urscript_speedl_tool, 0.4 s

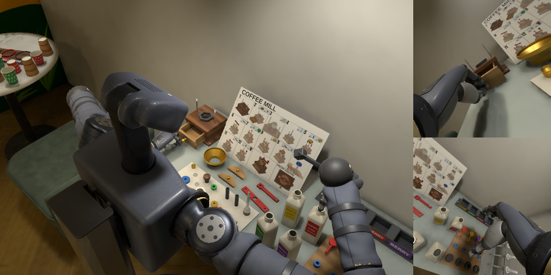R 343 799 590, 0 100 0, 70 0 71, 96, tips 15 -12 123, 21 106 124, 4 106 125, -13 107 122, -28 104 102. L -140 1104 1102, 48 74 47, -53 67 -53, 0, tips 15 -45 123, 23 -49 125, 4 -47 124, -10 -40 63, -21 -39 57. Base. Camera 1939, -1 70 72, 100 1 0

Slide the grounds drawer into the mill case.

speedl(in_tool([0.000, 0.000, 0.000, 0.00, 0.00, 0.00]), a=5) # right
rq_move(0) # right
set_thumb([0.000, 0.000, 0.000]) # right
set_index([0.000, 0.000, 0.000]) # right
set_middle([0.000, 0.000, 0.000]) # right
set_ring([0.000, 0.000, 0.000]) # right
set_little([0.000, 0.000, 0.000]) # right
speedl(in_tool([0.000, -0.041, 0.041, 0.00, 0.00, 0.00]), a=5) # left
rq_move(255) # left
set_thumb([-0.007, 0.040, 0.016]) # left
set_index([0.006, -0.019, 0.008]) # left
set_middle([0.002, -0.018, 0.010]) # left
set_ring([-0.001, -0.002, -0.010]) # left
set_little([0.000, -0.002, -0.007]) # left
set_base([0.000, 0.000, 0.000])
